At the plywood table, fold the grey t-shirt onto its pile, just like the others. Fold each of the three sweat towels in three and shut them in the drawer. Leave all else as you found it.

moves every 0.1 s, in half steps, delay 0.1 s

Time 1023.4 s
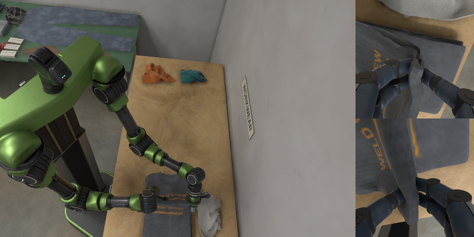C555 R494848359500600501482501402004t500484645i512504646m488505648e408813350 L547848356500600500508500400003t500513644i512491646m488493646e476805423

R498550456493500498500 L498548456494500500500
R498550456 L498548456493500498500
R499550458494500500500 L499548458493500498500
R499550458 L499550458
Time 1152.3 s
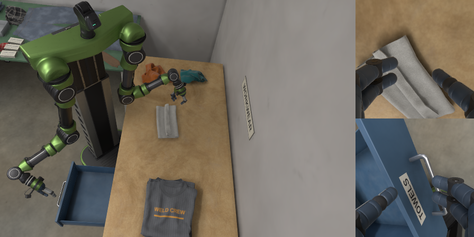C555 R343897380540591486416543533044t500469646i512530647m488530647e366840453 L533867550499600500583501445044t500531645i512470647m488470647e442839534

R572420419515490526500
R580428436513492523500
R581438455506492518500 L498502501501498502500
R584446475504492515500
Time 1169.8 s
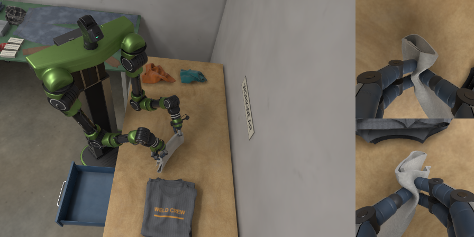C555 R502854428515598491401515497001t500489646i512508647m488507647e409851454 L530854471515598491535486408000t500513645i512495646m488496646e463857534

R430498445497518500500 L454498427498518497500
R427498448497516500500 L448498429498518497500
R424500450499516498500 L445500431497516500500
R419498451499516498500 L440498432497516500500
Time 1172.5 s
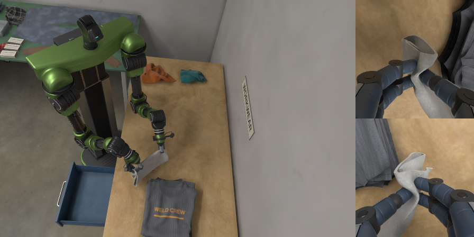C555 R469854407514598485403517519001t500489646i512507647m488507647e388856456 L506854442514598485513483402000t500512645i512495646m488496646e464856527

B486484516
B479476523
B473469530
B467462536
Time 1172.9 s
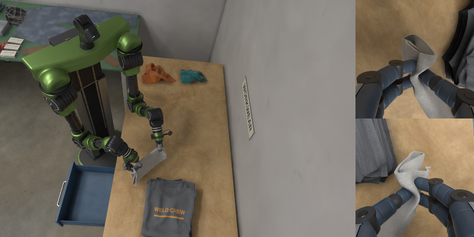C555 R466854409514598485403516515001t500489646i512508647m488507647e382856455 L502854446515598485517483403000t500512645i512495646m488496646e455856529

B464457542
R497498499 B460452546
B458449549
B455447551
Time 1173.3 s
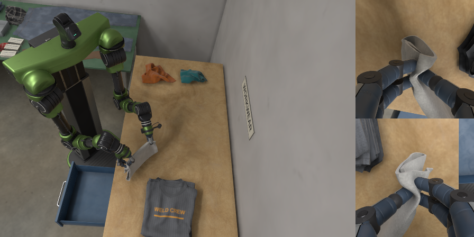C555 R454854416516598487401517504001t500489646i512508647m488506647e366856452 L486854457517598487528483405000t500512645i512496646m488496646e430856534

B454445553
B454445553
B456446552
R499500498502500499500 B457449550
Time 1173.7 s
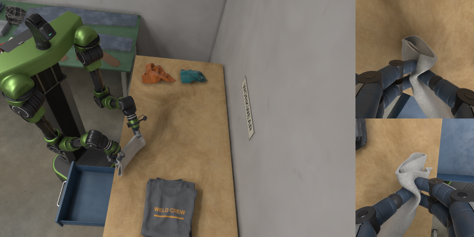C555 R439854422518598489402517489000t500489646i512508647m488506647e347856444 L464854467518598490542483411000t500512645i512496646m488496646e398856535

B460452546
B463456542
B468462537
B473468531
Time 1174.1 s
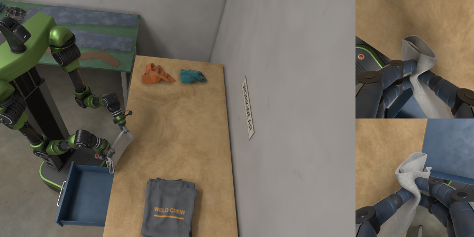C555 R425854426519598493404517476000t500489646i512508647m488506647e331856435 L444854473520598493553483417000t500512645i512496646m488496646e369856532

B479475524
R503500504 B484483517
B491491510
B497495504
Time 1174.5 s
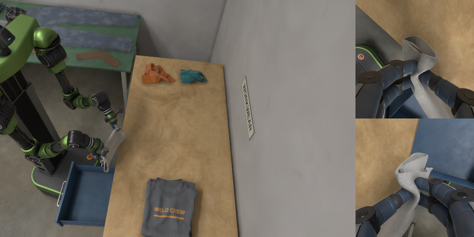C555 R417854426520598494406517469000t500489646i512508647m488506647e323856429 L432854476520598494559483421000t500512645i512496646m488496646e354856529

B499491504
B498482507
B497471511
B495461515
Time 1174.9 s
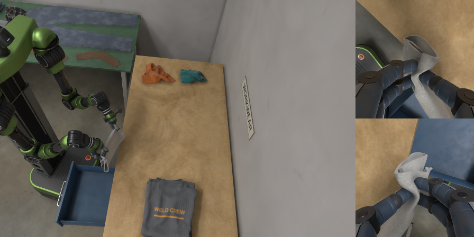C555 R417854426519598494407516467000t500489646i512508647m488506647e322856426 L432854476520598494561483422000t500512645i512496646m488496646e351856526

B494452519
B493445522
B493439524
B493435526
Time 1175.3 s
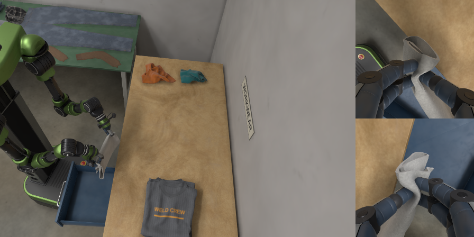C555 R412854414520598495409517463000t500489645i512508647m488506647e317856409 L423854463521598495565483426000t500512645i512496646m488496646e341856511

B493431527
B493430528
B493430528
B493432527
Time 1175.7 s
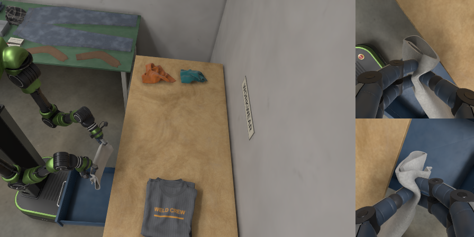C555 R407854396520598497412517456000t500489645i512507647m488505647e313856384 L415854447521598497570483431000t500512645i512496646m488496646e329856487

B493435525
B493441523
B494447521
B495455518
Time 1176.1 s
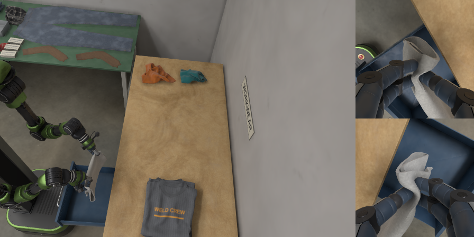C555 R403854378521598499415517449000t500489645i512507647m488505647e310856360 L407854429521598499575483436000t500512645i512496646m488496646e319856463

B496464515
B497474510
B498484506
hold
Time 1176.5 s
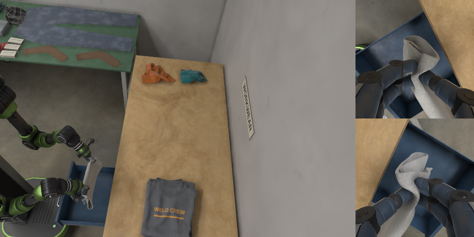C555 R402854367521598500418517446000t500489645i512507647m488505647e310856346 L404854419521598500578483440000t500512645i512496646m488496646e313856449

hold
hold
hold
hold
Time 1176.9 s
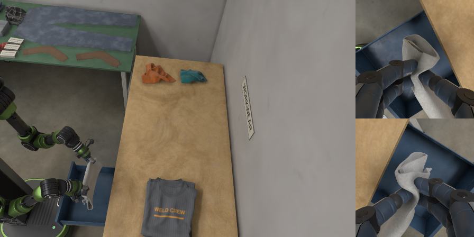C555 R402854367521598499418517445000t500489645i512507647m488505647e310856344 L403854419521598500578483440000t500512645i512496646m488496646e313856448

hold
hold
hold
hold
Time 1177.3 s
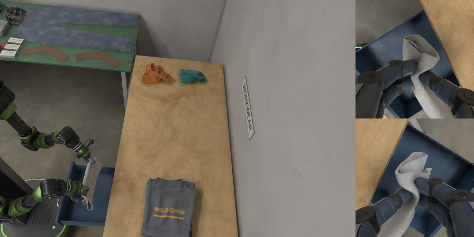C555 R402854367521598500418517445000t500489645i512507647m488505647e310856344 L403854418521598500578483440000t500512645i512496646m488496646e313856448

hold
hold
hold
hold
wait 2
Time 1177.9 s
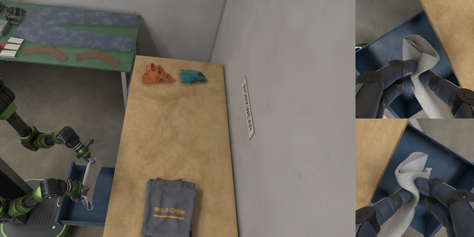C555 R402854367521598500418517445000t500489645i512507647m488505647e310856344 L403854418521598500578483440000t500512645i512496646m488496646e313856448

hold
R496500499 L494500499
R492504499 L490504499
R484510500 L484510500500500502500
R474516499500500502500 L476516499
R466524497499500504500 L466522497499498504500
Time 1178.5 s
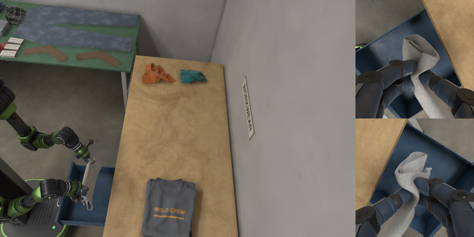C555 R401855367520598500418517445000t500489645i512507647m488505647e308856344 L402855418520598500578483440000t500512645i512496646m488496646e312856448

R458530496 L458530496
R454536496501498504500 L452536496499498504500
R450542497501498504500 L450542497501500504500
R450546497501498506500 L450546497501500506500
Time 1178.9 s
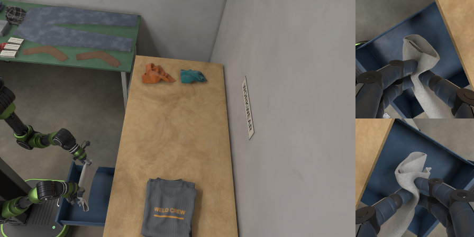C555 R394860366518598500418515445000t500490645i512507647m488505647e301857342 L396860417518598500579485440000t500512645i512496646m488496646e305857450

R450548497 L452548498
R454550498499500506500 L454550498499498506500
R456552498 L456552498
R458554498499500504500 L458552500499498504500
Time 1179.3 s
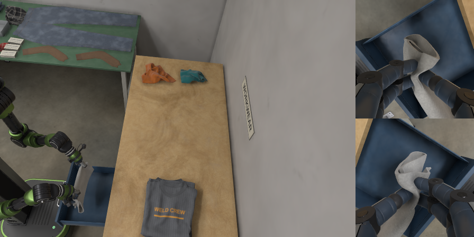C555 R387868366515599500418513445000t500490645i512507647m488505647e291857340 L388868417515599500579488440000t500512645i512496646m488496646e296857453

R460556499 L460554501499500504500
R460556499499500504500 L460558501499500504500
R462560501 L462560499499500504500
R462562501501500504500 L462562499
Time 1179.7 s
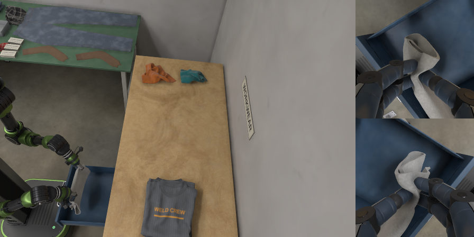C555 R380877366513599500417511445000t500490645i512507647m488505647e281856338 L382877417513599500580489441000t500512645i512496646m488496646e287856457

R464564501 L464564501500500502500
R466564499502498502500 L466564501500500502500
R472564500500498502500 L471564502500500502500
R478562499 L480562501
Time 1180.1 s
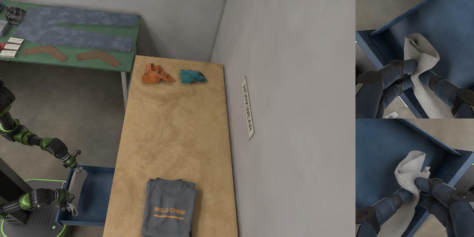C555 R375888366512599500417510445000t500490645i512507647m488505647e273854336 L376888417512599500580491441000t500512645i512496646m488496646e280854461

R486560500500500502500 L488560500500500502500
R500558500 L500558500
R514554500 L512554500500500500500
R528552500500500498500 L528552500
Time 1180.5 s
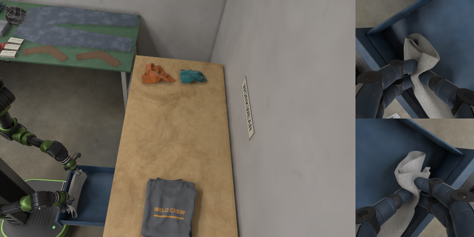C555 R373898366510599500417509445000t500490645i512507647m488505647e270853334 L374897417511599500580492440000t500512645i512496646m488496646e276853462

R540550499501500496500 L540550499501498496500
R551548499 L551548499
R557548497501500494500 L557546497499500494500
R559546498 L559546498
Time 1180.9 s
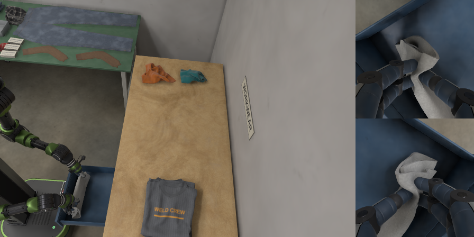C555 R380906366512599500417510445000t500490645i512507647m488505647e274854336 L381906417512599500580491441000t500512645i512496646m488496646e280854460

R557546497499500494500 L557546499499500496500
R553544499 L555544499501500496500
R551544499 L553544499501498496500
R551542499501500496500 L551542499501498496500
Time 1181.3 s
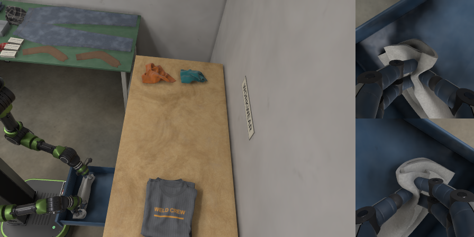C555 R389914365514599500417512445000t500490645i512507647m488505647e281856338 L391913417514599500580489440000t500512645i512496646m488496646e287856457

R551542499501500496500 L551542499499500496500
R549538498 L548540500499500496500
R545534498501500496500 L546536500499500496500
R538528499 L538530499501500496500
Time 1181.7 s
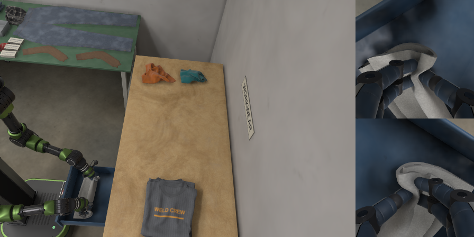C555 R398920365515599500418513445000t500490645i512507647m488505647e289857340 L399920416515599500579487441000t500512645i512496646m488496646e294857454

R533524498501500496500 L533522498501500496500
R522516499 L522516499
R514510498 L514510500
R508504499
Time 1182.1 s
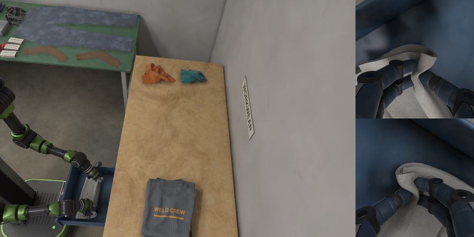C555 R403924365517599500418514445000t500490645i512507647m488505647e295857341 L404924416517599500579486440000t500512645i512496646m488496646e299857452

hold
hold
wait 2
R504500501500498502500 L506500501500500502500
R510500501499498504500 L512502500499500504500
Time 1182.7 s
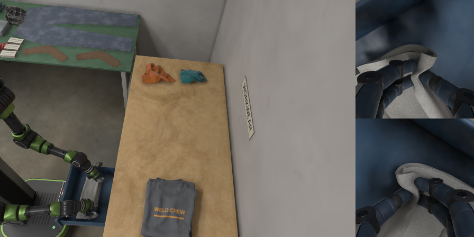C555 R404925365517599500418514445000t500490645i512507647m488505647e296857341 L405925416517599500579486441000t500512645i512496646m488496646e300857452

R516502500499500506500 L518502500501500506500
R520502499499500508500 L520504501501500508500
R520504499501500508500 L520502501501500508500
R518502498501500508500 L518502500499498508500
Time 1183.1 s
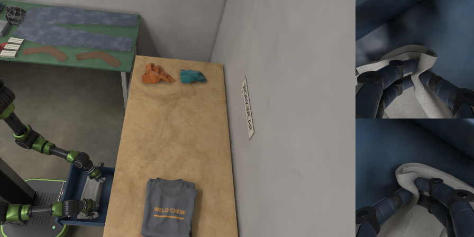C555 R406925365514599500417512445000t500490645i512507647m488505647e299857342 L407925416514599500579489440000t500512645i512496646m488496646e304857451

R510502499
hold
hold
L500498500
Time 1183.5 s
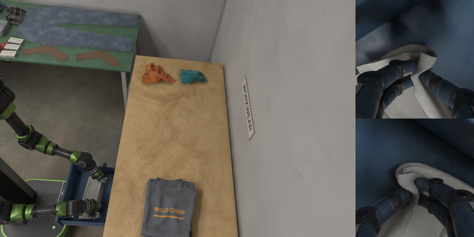C555 R408926365511599500417509445000t500490645i512507647m488505647e303857343 L410926416511599500580491441000t500512645i512496646m488496646e308857450

R500498500
hold
hold
hold
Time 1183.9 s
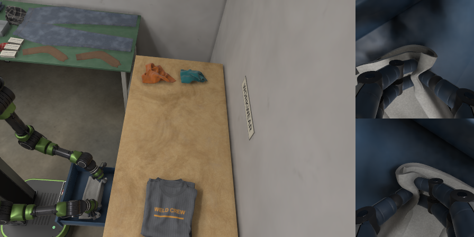C555 R408926365511599500417509445000t500490645i512507647m488505647e304857343 L410926416511599500580491441000t500512645i512496646m488496646e308857450

R500500502
hold
hold
L500500500
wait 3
R500498500t500524486i500481490m500481490 L500498500t500476487i500517490m500518490
R502498500t500508494i500496496m500497496 L502498500t500491495i500501497m500502497
R504498501t500489500i500514500m500516500 L504498499t500510500i500483500m500483500
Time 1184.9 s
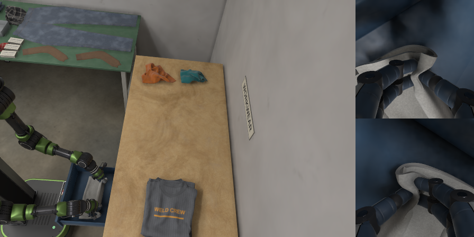C555 R409926365511599500417509445000t500489645i512508647m488505647e304857343 L410926416511599500580491441000t500512645i512495646m488495647e308857450

R506498503t500482500i500520500m500521500 L506498497t500517501i500478501m500479500
R508498503t500480501i500521500m500523500 L506498497t500519501i500477500m500477500
R508496503t500488500i500512500m500513500 L506498497t500511501i500487500m500486500
R508496503t500496500i500504500m500505500 L506498499t500504500i500495500m500495500
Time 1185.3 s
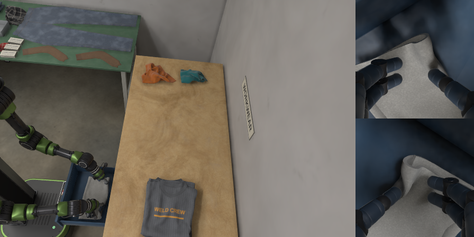C555 R410926365511599500417509445038t500472645i512527646m488526646e305857343 L411926416511599500580491441038t500528645i512473646m488474646e309857449

R506496503 L504498499i500500501
L504496499t500499500i500501500
R502496500t500501500m500499500 L502496498i500501500
R502496500 L502494498
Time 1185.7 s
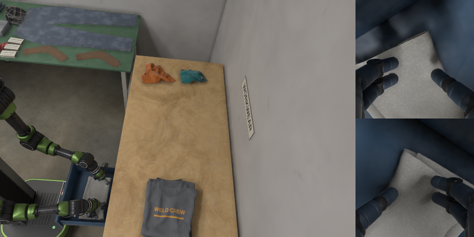C555 R411926366511599500417509445041t500470645i512528646m488529646e306856343 L412926416511599500580491441041t500530645i512471647m488472646e310856449

R502494500 L500494498
R500492500 L500490500
R498486500 L498486500
R496474499498500498500 L496474501500502498500
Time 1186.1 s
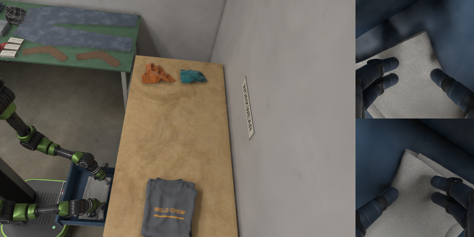C555 R412925366511599500417509445041t500471645i512528646m488528646e307856343 L413925415511599500580491441040t500529645i512472647m488472646e310856449

R494462499499500496500 L494464501501502496500
R490452501 L492452501501500494500
R490444499501500494500 L490446501
R488438498 L488438500501500496500
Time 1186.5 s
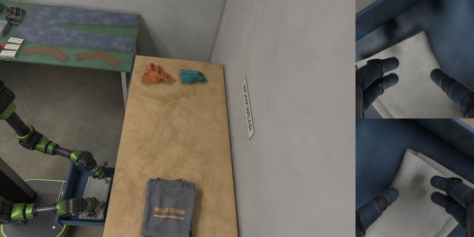C555 R411919366512599500417510445040t500471645i512528646m488528646e305857343 L412919415513599500580490441040t500529645i512472647m488472646e309857449

R486434498501500496500 L486432502501500496500
R480428499 L479426503
R478420499499500496500 L475420503500500498500
R474414499 L475414505500500498500
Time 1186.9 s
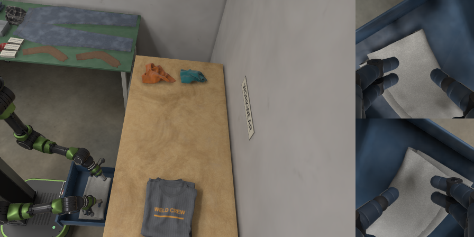C555 R409908365515599500418512445040t500471645i512528646m488528646e301857342 L410908416515599500580488441040t500529645i512472647m488472646e305857450

R474410497 L475412505501500496500
R476412495500500498500 L477412505
R482414496500500498500 L481414506
R487420492501500496500 L489420509500500498500
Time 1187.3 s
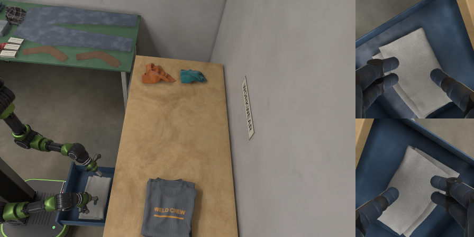C555 R405894365517599500418514445040t500471645i512528646m488528646e297857342 L406894416517599500579487441040t500529645i512472647m488472646e302857451

R493424491 L494424511501500496500
R496428485501500496500 L498428516499500496500
R499432480 L499430520499500496500
R501434474499500496500 L502434529499500496500
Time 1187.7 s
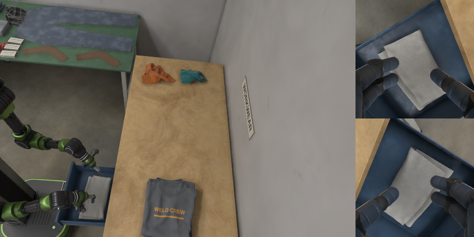C555 R404882363519598500418516445040t500471645i512528646m488528646e298857342 L405882418519598500579485441040t500529645i512472647m488472646e302857451

R504436468499500496500 L505436535501500496500
R505438464499500496500 L507438541501500496500
R508440459499500496500 L508440543501500496500
R508444457499500494500 L512444548501500494500
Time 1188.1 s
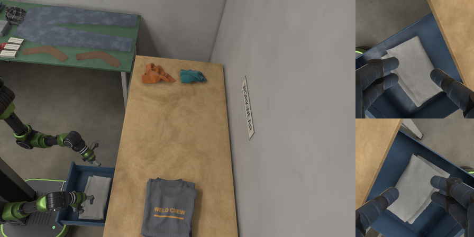C555 R405872358521598500418517445040t500471645i512528646m488528646e300857342 L406872424521598500579483441040t500529645i512472647m488472646e304857451

R510448457 L514448546
R509458463501500496500 L513458540501500496500
R508470473500500498500 L508470529
R504482484 L506482517500500498500
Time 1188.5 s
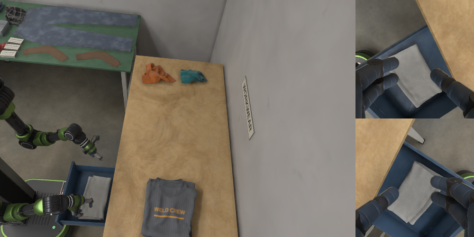C555 R407864351524597500419520445040t500471645i512528646m488528646e304857342 L409864431524597499578481441040t500529645i512472647m488472646e308857451

hold
R500496498 L500496502
hold
hold
hold
